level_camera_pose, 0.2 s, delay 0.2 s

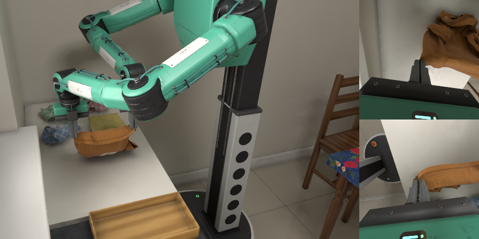R -132 670 1138, 0 100 0, -92 0 -39, 3. L -336 674 1058, 1 100 0, 92 -1 38, 1. Base. Camera 1633, 3 49 87, 100 -7 0
R467668535500600500408500461003 L416668514501600500592499538001 B500500500

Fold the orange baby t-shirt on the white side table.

R464656543500600500408500461002 L413657522501600500592499538000
